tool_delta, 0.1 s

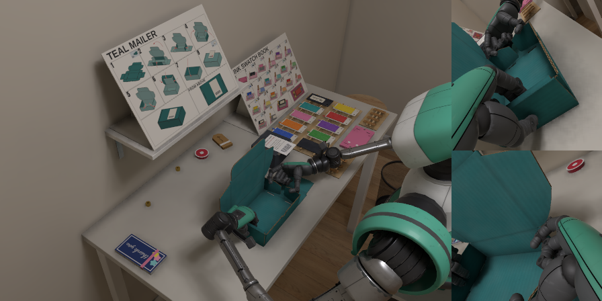R 169 1049 1044, -56 34 -75, -79 4 61, 45, tips 14 4 112, 14 83 113, 6 44 74, -10 40 66, -21 39 60. L 57 1076 877, 12 97 22, -58 25 -77, 4, tips 16 -41 122, 23 -60 124, 6 -60 124, -11 -46 60, -21 -42 51. Base. Camera 1112, -1 64 76, 100 1 0

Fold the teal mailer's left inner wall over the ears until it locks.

R486501507501501502502t491499499i495502500m500500500r500500499l500500500 L501505523488504499496t501487495i499506498m500507497r500502499l500500500 B500500500
